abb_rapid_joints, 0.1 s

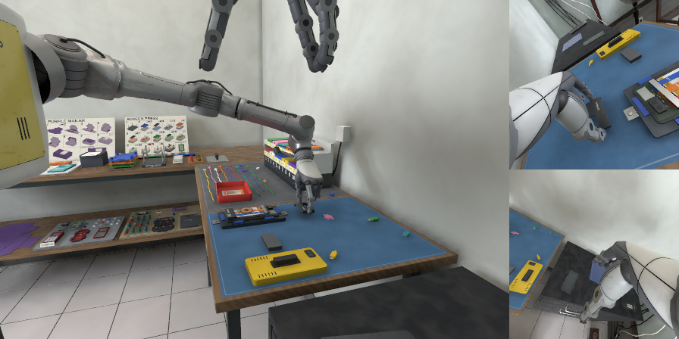R joints 95 53 -54 116 -104 101 -100, 514 -68 409, 0 0 -100, 100 0 0, 104, tips 9 -10 133, 25 112 135, 7 113 135, -11 113 131. L joints 61 58 -72 58 130 -65 -78, 678 403 34, -8 -4 -100, -25 97 -1, 43, tips 12 -9 134, 17 -90 136, 7 -47 69, -11 -45 61. Torso joints 742. Base. Camera 491 -381 364, 4 97 -25, 100 -4 -2
T_ROB_R: MoveAbsJ [94.5,52.5,-53.6,116.0,-104.4,101.5,-100.3], vmax, fine, tool0;
T_ROB_R: g_MoveTo 103.7;
T_ROB_R: Set_thumb [8.8,-10.0,133.1];
T_ROB_R: Set_index [24.9,112.2,134.9];
T_ROB_R: Set_middle [6.5,112.7,135.3];
T_ROB_R: Set_ring [-11.4,113.1,131.3];
T_ROB_L: MoveAbsJ [61.1,58.0,-72.2,57.5,129.9,-65.0,-77.8], vmax, fine, tool0;
T_ROB_L: g_MoveTo 42.8;
T_ROB_L: Set_thumb [11.8,-9.4,134.1];
T_ROB_L: Set_index [17.0,-89.7,135.7];
T_ROB_L: Set_middle [6.8,-47.3,69.4];
T_ROB_L: Set_ring [-10.7,-45.0,61.4];
Set_torso [742.4];
Set_base [0.0,0.0,0.0];

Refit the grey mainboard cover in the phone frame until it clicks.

T_ROB_L: MoveAbsJ [61.2,58.1,-72.1,57.7,129.9,-65.1,-77.6], vmax, fine, tool0;
T_ROB_L: g_MoveTo 27.9;
T_ROB_L: Set_thumb [13.8,-31.4,132.1];
T_ROB_L: Set_index [18.1,-70.9,133.6];
T_ROB_L: Set_middle [6.8,-48.2,68.3];
T_ROB_L: Set_ring [-10.7,-46.2,60.0];
